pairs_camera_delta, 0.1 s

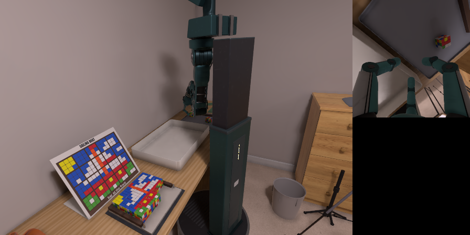R 137 -37 1469, 31 84 44, 94 -19 -29, 55, tips 0 -36 152, 31 18 153, -31 18 152. Base. Camera 1443, -7 -92 -38

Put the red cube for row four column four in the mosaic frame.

position x=+51 y=-15 z=+35 rotation rx=+1.3 ry=+11.6 rz=+5.7 grip=-1 thumb thumb_x=+0 thumb_y=+0 thumb_z=+0 index index_x=+0 index_y=+0 index_z=+0 middle middle_x=+0 middle_y=+0 middle_z=+0 | base forward=+0 left=+0 turn_left=+0.0
